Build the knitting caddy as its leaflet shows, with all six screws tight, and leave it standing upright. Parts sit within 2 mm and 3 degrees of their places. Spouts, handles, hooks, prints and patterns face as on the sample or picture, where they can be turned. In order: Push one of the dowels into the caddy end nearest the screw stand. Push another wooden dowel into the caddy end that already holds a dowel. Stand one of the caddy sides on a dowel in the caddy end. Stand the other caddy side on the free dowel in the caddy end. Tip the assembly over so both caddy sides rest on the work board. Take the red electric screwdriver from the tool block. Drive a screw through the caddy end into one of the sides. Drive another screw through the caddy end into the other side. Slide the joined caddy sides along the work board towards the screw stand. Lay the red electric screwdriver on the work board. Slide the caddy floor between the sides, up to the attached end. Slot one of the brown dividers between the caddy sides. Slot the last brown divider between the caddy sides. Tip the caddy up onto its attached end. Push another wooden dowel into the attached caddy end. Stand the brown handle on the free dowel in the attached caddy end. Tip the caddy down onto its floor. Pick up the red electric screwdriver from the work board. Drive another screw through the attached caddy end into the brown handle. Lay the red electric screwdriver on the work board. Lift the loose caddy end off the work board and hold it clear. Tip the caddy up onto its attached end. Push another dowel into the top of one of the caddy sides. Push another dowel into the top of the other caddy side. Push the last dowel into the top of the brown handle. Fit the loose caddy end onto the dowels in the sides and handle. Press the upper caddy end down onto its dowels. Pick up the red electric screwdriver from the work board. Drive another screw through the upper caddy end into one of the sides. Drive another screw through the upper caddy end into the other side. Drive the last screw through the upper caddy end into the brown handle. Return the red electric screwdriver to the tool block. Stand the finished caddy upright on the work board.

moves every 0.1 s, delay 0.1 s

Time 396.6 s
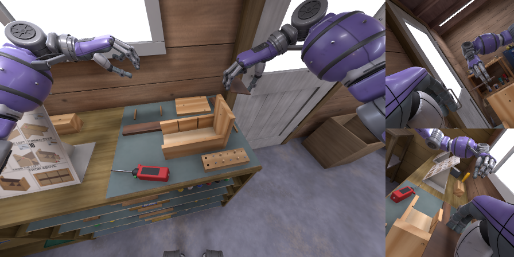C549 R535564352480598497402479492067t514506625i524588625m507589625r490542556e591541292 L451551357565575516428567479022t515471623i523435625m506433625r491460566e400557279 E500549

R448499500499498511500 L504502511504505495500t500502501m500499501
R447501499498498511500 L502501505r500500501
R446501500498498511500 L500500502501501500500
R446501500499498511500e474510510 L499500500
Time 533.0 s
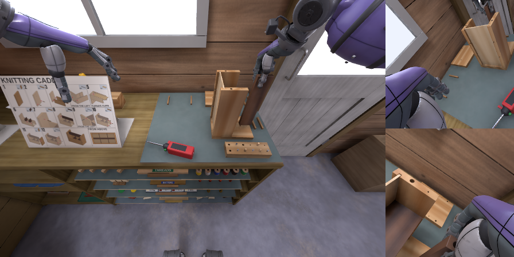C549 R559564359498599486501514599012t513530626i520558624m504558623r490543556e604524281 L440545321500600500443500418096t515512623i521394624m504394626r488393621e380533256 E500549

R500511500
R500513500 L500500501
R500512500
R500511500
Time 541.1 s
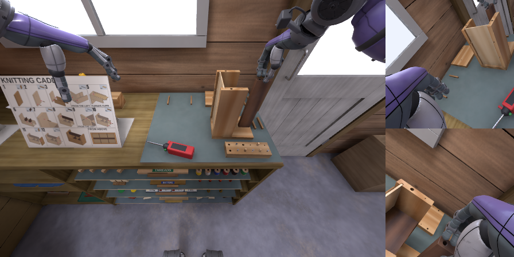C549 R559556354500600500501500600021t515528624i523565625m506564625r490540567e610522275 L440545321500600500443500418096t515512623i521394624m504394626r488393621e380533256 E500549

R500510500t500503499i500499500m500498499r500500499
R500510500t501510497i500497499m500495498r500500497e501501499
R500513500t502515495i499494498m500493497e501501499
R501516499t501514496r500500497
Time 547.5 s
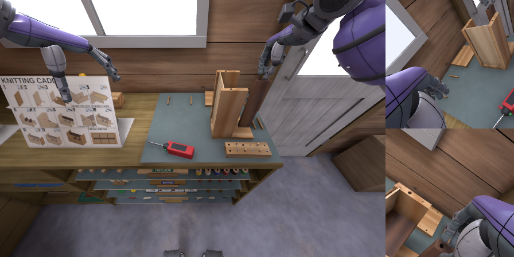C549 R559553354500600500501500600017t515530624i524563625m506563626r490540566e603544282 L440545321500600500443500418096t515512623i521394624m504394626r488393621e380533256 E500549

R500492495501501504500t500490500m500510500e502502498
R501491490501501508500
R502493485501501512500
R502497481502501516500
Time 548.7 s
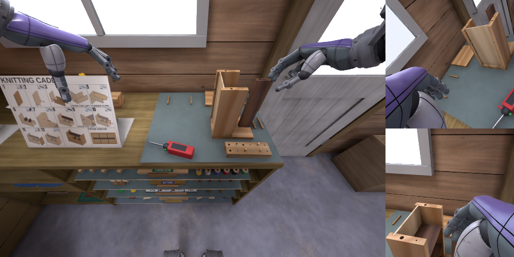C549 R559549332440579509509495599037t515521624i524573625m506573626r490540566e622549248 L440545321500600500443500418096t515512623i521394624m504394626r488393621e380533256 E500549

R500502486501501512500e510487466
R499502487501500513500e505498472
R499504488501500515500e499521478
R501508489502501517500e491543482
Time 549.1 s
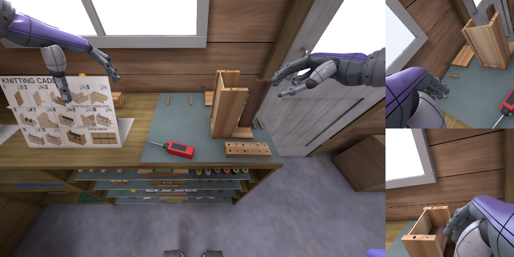C549 R558549327426566512511495599037t515521624i524573625m506573626r490540566e625549236 L440545321500600500443500418096t515512623i521394624m504394626r488393621e380533256 E500549

R503512495502502518500e485551486
R502515503502502517500
R501518508502502518500
R500520509502501518500
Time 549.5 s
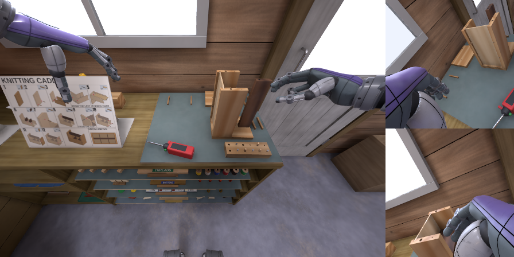C549 R558555327411544516515495599037t515521624i524573625m506573626r490540566e618569231 L440545321500600500443500418096t515512623i521394624m504394626r488393621e380533256 E500549

R500520509502501518500
R499519510502502518500
R499519510502502518500
R499519510503501518500
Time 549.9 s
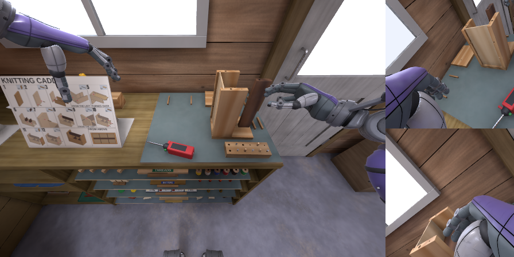C549 R557562331403518519518496598037t515521624i524573625m506573626r490540566e608584230 L440545321500600500443500418096t515512623i521394624m504394626r488393621e380533256 E500549

R500519510503501518500
R499519510502502518500
R498518510502502517500
R496518510502501517500
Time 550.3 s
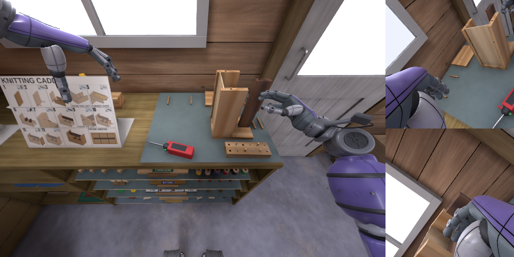C549 R557569335403491521521498598037t515521624i524573625m506573626r490540566e593597231 L440545321500600500443500418096t515512623i521394624m504394626r488393621e380533256 E500549

R491513510502501514500
R486507509501501510500
R484502506500501506500
R487499504
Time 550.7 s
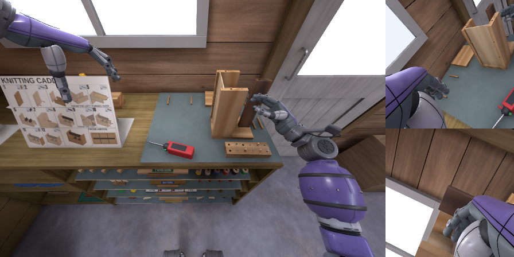C549 R552572339406475522523500597037t515521624i524573625m506573626r490540566e582603233 L440545321500600500443500418096t515512623i521394624m504394626r488393621e380533256 E500549

R492499502500500501500
hold
hold
hold
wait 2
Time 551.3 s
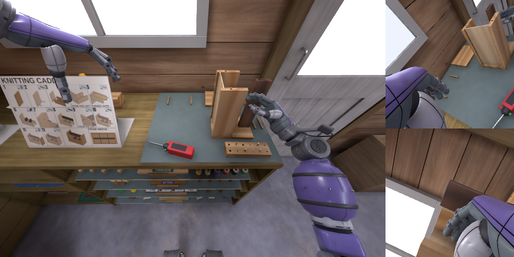C549 R550571340406474522523500597037t515521624i524573625m506573626r490540566e581604234 L440545321500600500443500418096t515512623i521394624m504394626r488393621e380533256 E500549

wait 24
R497499501
R492498502
R486496503
R482495504
R480494505
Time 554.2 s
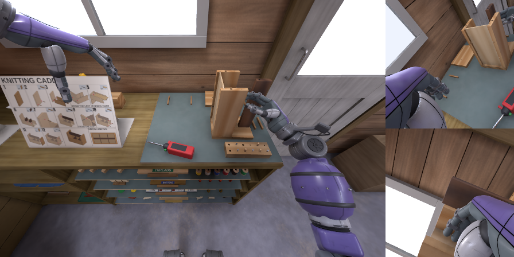C549 R546570341406474522523500597037t515521624i524573625m506573626r490540566e580604235 L440545321500600500443500418096t515512623i521394624m504394626r488393621e380533256 E500549

R481495505
R485496503
R490497502
R495498501
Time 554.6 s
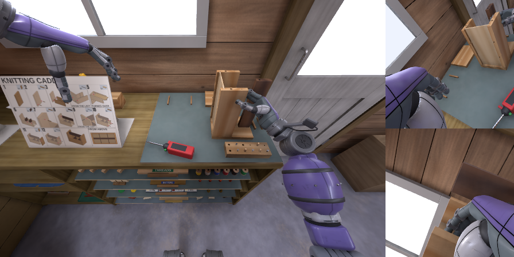C549 R538568342406474522523500597037t515521624i524573625m506573626r490540565e579604237 L440545321500600500443500418096t515512623i521394624m504394626r488393621e380533256 E500549

Rr501500501
R499500500
hold
Rr500500501
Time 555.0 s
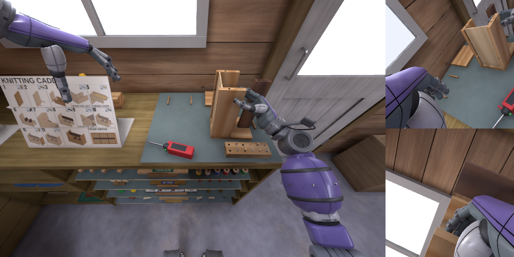C549 R538568342406474522523500597037t515520624i524573625m506573626r490540566e580604237 L440545321500600500443500418096t515512623i521394624m504394626r488393621e380533256 E500549

Rt500501500i500498500m500498500
Rt500504500i500495500m500494500
hold
Rt500504500i500495500m500494500
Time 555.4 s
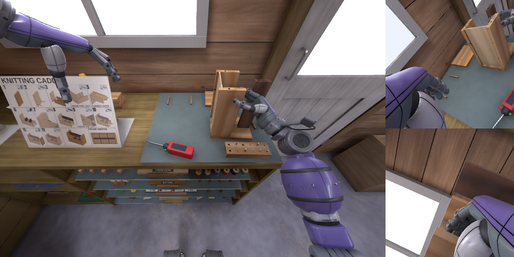C549 R538568342406474522523500597032t515522624i524570625m506570626r490540566e580604237 L440545321500600500443500418096t515512623i521394624m504394626r488393621e380533256 E500549

Rt500504500i500495500m500494500
Ri500495500m500494500
Rt500504500i500495500m500494500
Rt500504500i500495500m500494500
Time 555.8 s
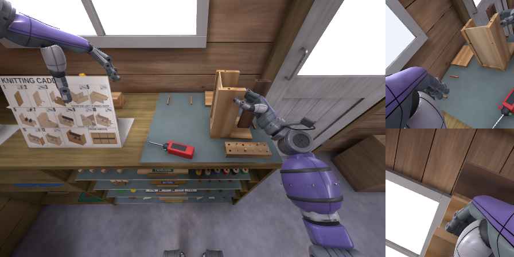C549 R538568342406474522523500597021t515527624i524564625m506563626r490540566e579604237 L440545321500600500443500418096t515512623i521394624m504394626r488393621e380533256 E500549

Rt500504500i500495500m500494500
Rt500504500i500495500m500499499
Rt500504500i500499500
Rt500503499i499497499m500496498r500500499
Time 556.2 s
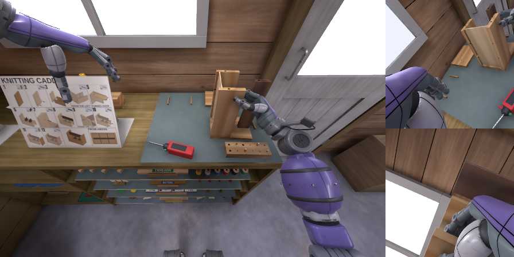C549 R538568343406474522523500597014t515531625i524560626m507560625r490540567e579604237 L440545321500600500443500418096t515512623i521394624m504394626r488393621e380533256 E500549

Rt501517494i498490496m499488495r500500497
Rt503529487i497483493m499482492
Rt504535484i497481492m498480490r500500497
Rt504534484r500500497
Rr500500497
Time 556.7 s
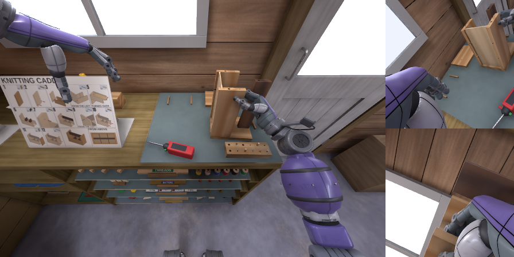C549 R538568342406474522522500597010t516533624i525558625m509557625r490540563e579604237 L440545321500600500443500418096t515512623i521394624m504394626r488393621e380533255 E500549

Rr500500497
Ri494482492r500500497
hold
Rr500501497
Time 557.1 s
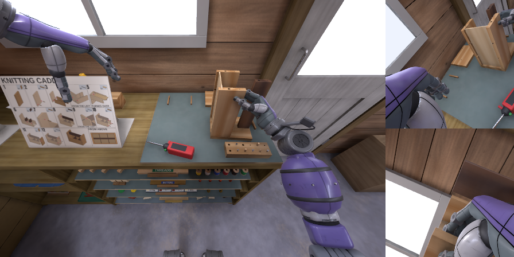C549 R538568342406474522522500597010t516533624i524558625m508557625r490540559e580604237 L440545321500600500443500418096t515512623i521394624m504394626r488393621e380533256 E500549

hold
hold
Rr499501499
hold
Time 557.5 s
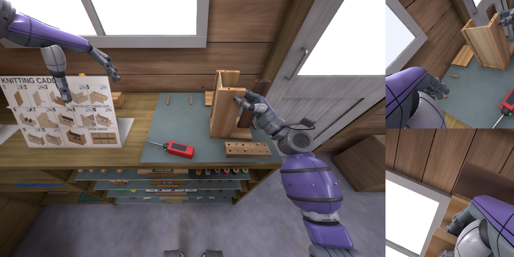C549 R538568342406474522522500597010t516533624i523558625m508557625r490541557e579604237 L440545321500600500443500418096t515512623i521394624m504394626r488393621e380533256 E500549

hold
Rr500501499
R500501500
R499505500
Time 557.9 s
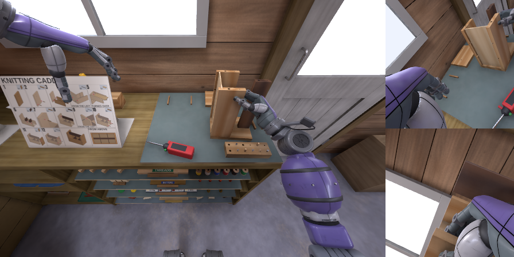C549 R538568343406474522522500597010t516533624i523558625m508557625r490543556e579604237 L440545321500600500443500418096t515512623i521394624m504394626r488393621e380533256 E500549

R497508500
R494507500500500498500
R490505501499500495500
R483503501499500491500
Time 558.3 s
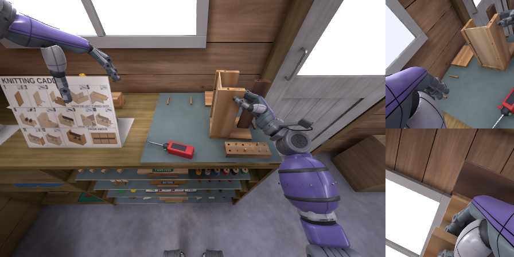C549 R536568343405476522523498597010t517533624i523558625m508557625r490543556e579604238 L440545321500600500443500418096t515512623i521394624m504394626r488393621e380533256 E500549

R477501501499500489500
R471500502498499486500
R468499502498499485500t502535483i498484493
R468500501499499484500
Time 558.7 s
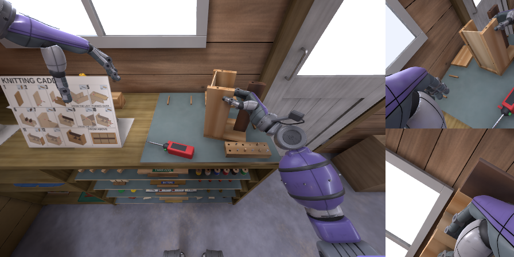C549 R526567343403493522523495597009t517532624i523557624m508556625r490543556e586600242 L440545321500600500443500418096t515512623i521394624m504394626r488393621e380533256 E500549

R466503500499499484500
R466505500498500484500i496485494
R465507500498500483500
R467510501498500483500t501535483i495483493
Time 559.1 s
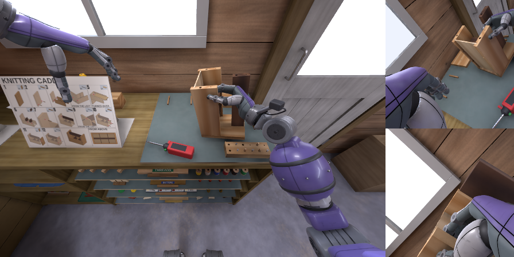C549 R513566343404514523521490597009t519532624i525558625m509557625r490543556e580601249 L440545321500600500443500418096t515512623i521394624m504394626r488393621e380533256 E500549

R467514502498499482500
R468517502497499482500
R469520502497500483500
R470523501497500483500
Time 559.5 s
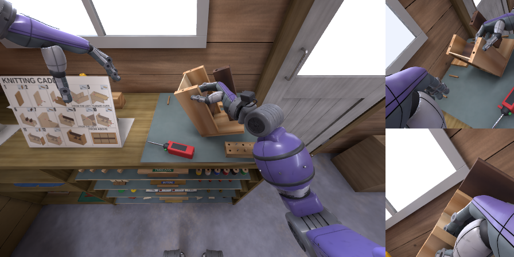C549 R499568344409535522518485597009t521533624i526558625m509557626r490543556e571601258 L440545321500600500443500418096t515512623i521394624m504394626r488393621e380533256 E500549

R473526502497500482500
R474529502496501482500
R476531503496501482500
R477523503499501484500e488495515
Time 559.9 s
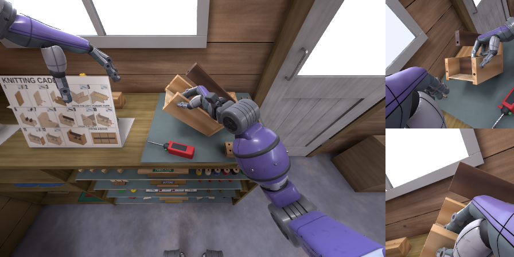C549 R487578343420556521514483598009t520535623i526560626m509559627r489543555e563600263 L440545321500600500443500418096t515512623i521394624m504394626r488393621e380533256 E500549

R477521501499501485500e494491518
R477523501499501485500e495489519
R479524502499500485500t502532484m496479488e497486520
R480525502499500485500e498484522
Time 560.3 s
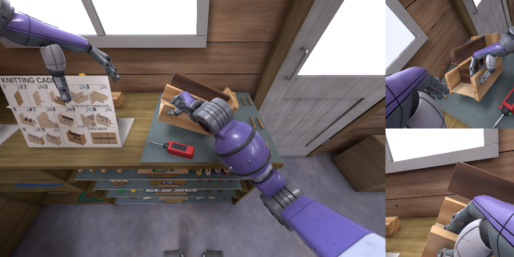C549 R478587343436574521510481598009t520535623i525559626m508559627r490543555e560595272 L440545321500600500443500418096t515512623i521394624m504394626r488393621e380533256 E500549

R482525502499501486500e492488517
R482526501499501486500e485493511
R484526501499501486500
R485528501500500486500
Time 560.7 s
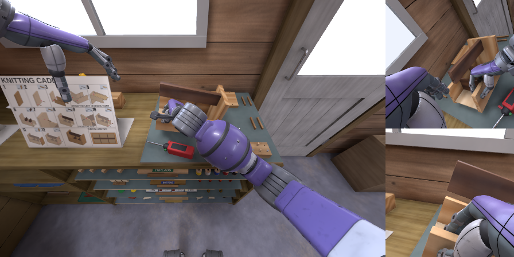C549 R471598344454586521506480598010t519534623i525559626m507559627r490543555e554591278 L440545321500600500443500418096t515512623i521394624m504394626r488393621e380533256 E500549

R486527501500500487500
R489524501499500489500
R491519501499500491500
R494514501500500494500
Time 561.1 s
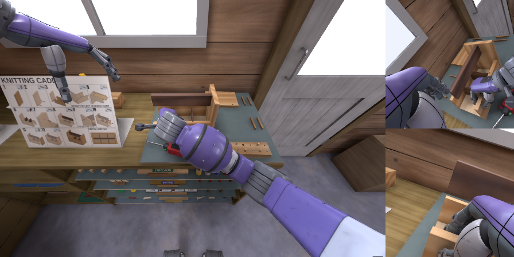C549 R466609344472594521502479598010t519534623i525559626m507559627r490543555e546590280 L440545321500600500443500418096t515512623i521394624m504394626r488393621e380533256 E500549

R496508500500500498500t504533483
R498507499499500500500
R498507499
hold
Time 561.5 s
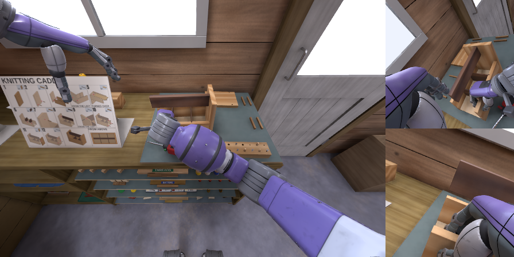C549 R465609344475594522502478598009t519535623i525559626m507559626r490543555e544590280 L440545321500600500443500418096t515512623i521394624m504394626r488393621e380533256 E500549

hold
hold
hold
hold
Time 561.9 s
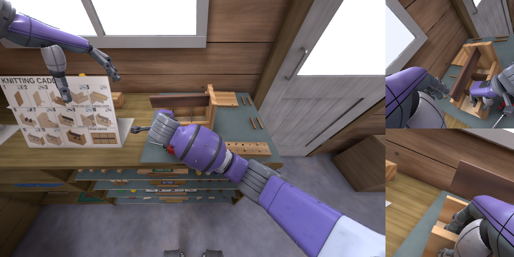C549 R465609344475594522502478598009t519535623i525559626m507559626r490543555e544590280 L440545321500600500443500418096t515512623i521394624m504394626r488393621e380533256 E500549

hold
hold
hold
Rt505533484i495480491
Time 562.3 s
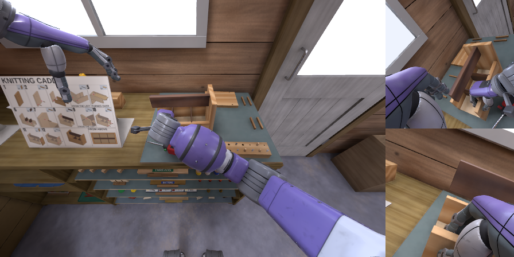C549 R466609344475594522502478598009t519535623i525559626m507559626r490543555e544590280 L440545321500600500443500418096t515512623i521394624m504394626r488393621e380533256 E500549

hold
hold
hold
hold
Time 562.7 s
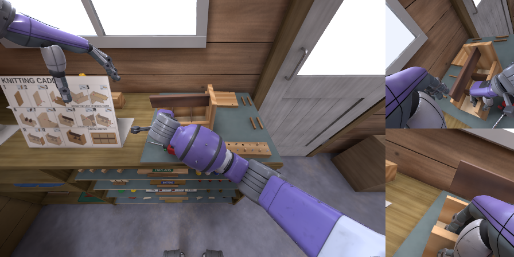C549 R465609344475594522501478598009t519535623i524559626m507559626r490543555e544590280 L440545321500600500443500418096t515512623i521394624m504394626r488393621e380533256 E500549

hold
hold
hold
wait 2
Rt506533483
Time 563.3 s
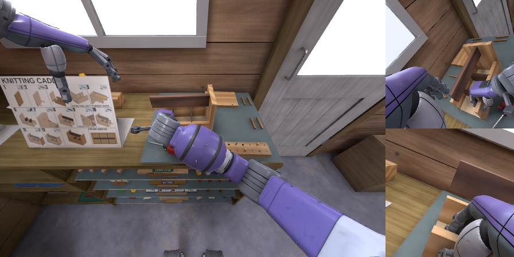C549 R465609344475594522501478598009t519535623i524559626m507559626r490543555e544590280 L440545321500600500443500418096t515512623i521394624m504394626r488393621e380533256 E500549

R499506499
R499504500
R500502500
R501501500
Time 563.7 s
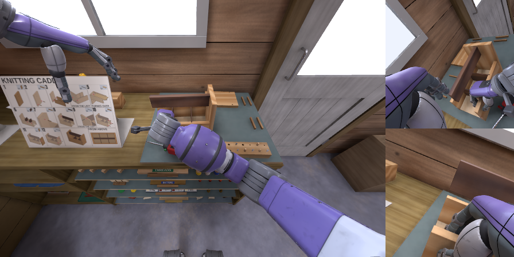C549 R466609344475594521501478598009t519535623i524559626m507559626r490543555e544590280 L440545321500600500443500418096t515512623i521394624m504394626r488393621e380533256 E500549

R501500501
hold
hold
hold
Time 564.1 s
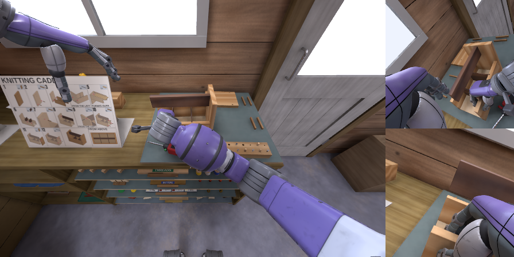C549 R466609344475595521501479598009t520534623i524559626m507559626r490543555e545590280 L440545321500600500443500418096t515512623i521394624m504394626r488393621e380533256 E500549

hold
hold
R501500500
hold
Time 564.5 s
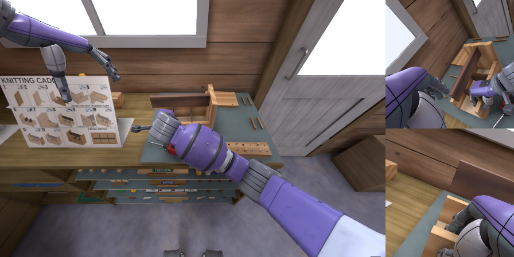C549 R466609344475594521501479598009t520534623i524559626m507559626r490543555e545590280 L440545321500600500443500418096t515512623i521394624m504394626r488393621e380533256 E500549

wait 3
R501500500
hold
Rt505524490i497486494m498485493
Rt501507498i499496499m499495498
Rt500499500i500501500m500501500
Rt500499500i500501500m501501500
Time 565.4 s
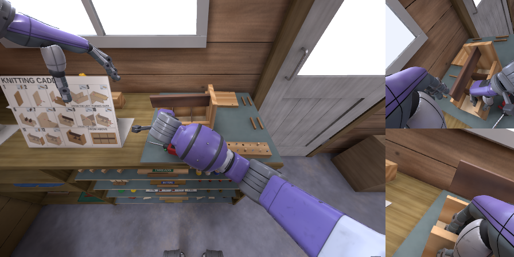C549 R466609344474594521501479598011t520533624i524560626m507560627r490543555e545590280 L440545321500600500443500418096t515512623i521394624m504394626r488393621e380533256 E500549

Rt500499500i500502500m500502500
Rt500498500i500502500m500502500
Rt499494500i500507499m500508499r500499502
Rt497487500i499511499m500511498r500498505
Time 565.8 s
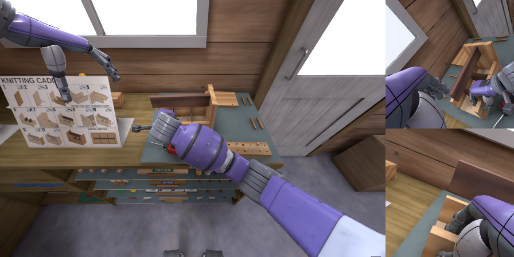C549 R466609344474594521502479598018t520530624i525563626m507564627r490543556e545590280 L440545321500600500443500418096t515512623i521394624m504394626r488393621e380533256 E500549

Rt497489501m499510499r500498509
Rt497494500r500499509
Rt498499500r500499507
Rr500500503
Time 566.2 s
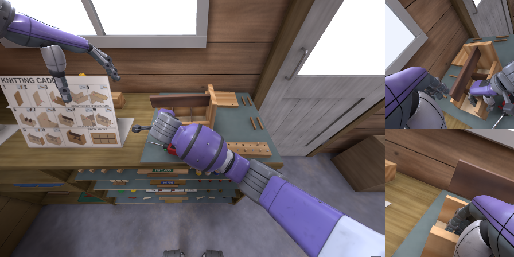C549 R466609344474594521502479598038t516520624i524573625m506573626r490540565e545590280 L440545321500600500443500418096t515512623i521394624m504394626r488393621e380533256 E500549

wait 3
Rr501500501
hold
Rt499500500
R500500500
R501497499e502497503
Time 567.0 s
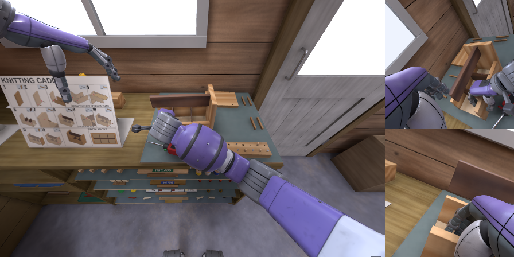C549 R466609344474594521502479598038t515520624i524573625m506573626r491540566e545590280 L440545321500600500443500418096t515512623i521394624m504394626r488393621e380533256 E500549

R502492498r499500501
R504484497
R507477495r499500500
R510472494r500500499
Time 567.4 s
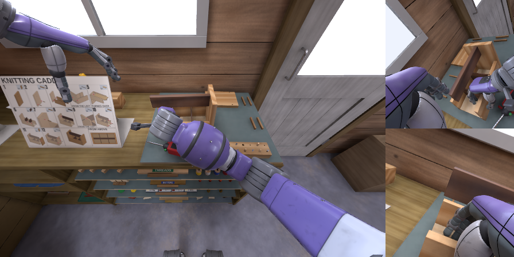C549 R468603343474594521502479598038t515520624i524573625m506573626r490540567e546588281 L440545321500600500443500418096t515512623i521394624m504394626r488393621e380533256 E500549

R514470493499499499500
R523471492499496498500e518491509
R532473491499494497500
R541473491498493496500
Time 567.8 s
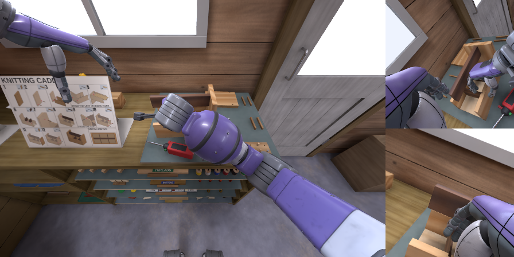C549 R478590339475595519497480598038t515520624i524573625m506573626r490540566e554585284 L440545321500600500443500418096t515512623i521394624m504394626r488393621e380533256 E500549

R546474491498492495500
R548474491498491495500
R547475490498491495500e541484501
R547475490498491495500
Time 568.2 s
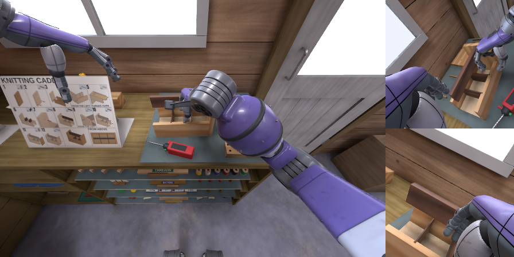C549 R498579335480597514483483597038t515520624i524573625m506573626r490540566e570580285 L440545321500600500443500418096t515512623i521394624m504394626r488393621e380533256 E500549

R547475491497491495500
R548475490497491495500
R548475490498491495500
R548474490498491495500
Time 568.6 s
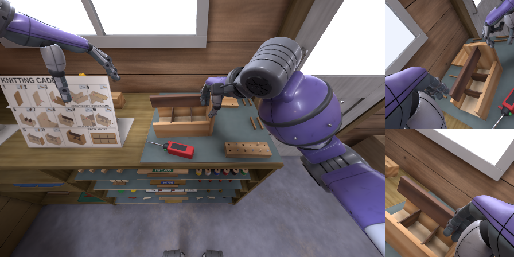C549 R518568331486599509469487594038t515520624i524573625m506573626r490540566e586573282 L440545321500600500443500418096t515512623i521394624m504394626r488393621e380533256 E500549

R547475491497491495500
R546476491497491495500e537472486
R546475491498491495500e539469482
R547475490498492495500
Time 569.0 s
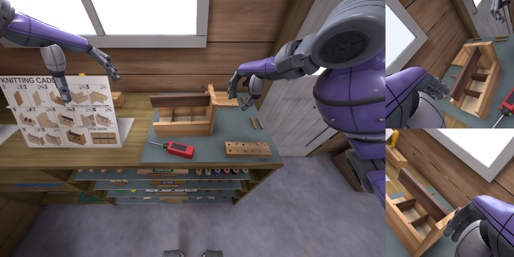C549 R539558327492600504456493589038t515520624i524573625m506573626r490540566e602562276 L440545321500600500443500418096t515512623i521394624m504394626r488393621e380533256 E500549

R547475490498492495500
R545476491498491496500e527472478
R539479492498492496500e523474479
R529485493498495497500
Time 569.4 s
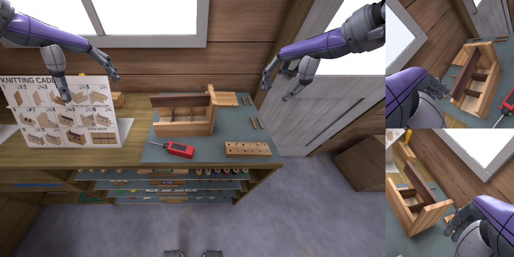C549 R558548323498600501445498583038t515520624i524573625m506573626r490540566e613551268 L440545321500600500443500418096t515512623i521394624m504394626r488393621e380533256 E500549

R519490496499497498500
R509496499
hold
hold
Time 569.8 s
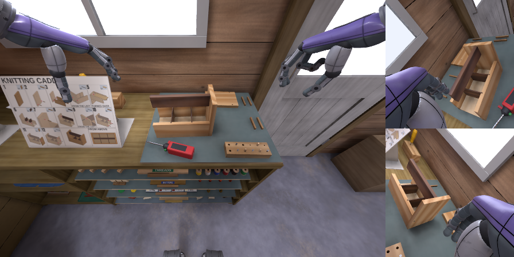C549 R563545322500600501443499582038t515520624i524573625m506573626r490540566e615549265 L440545321500600500443500418096t515512623i521394624m504394626r488393621e380533256 E500549

hold
hold
R499500500
hold
R499500500
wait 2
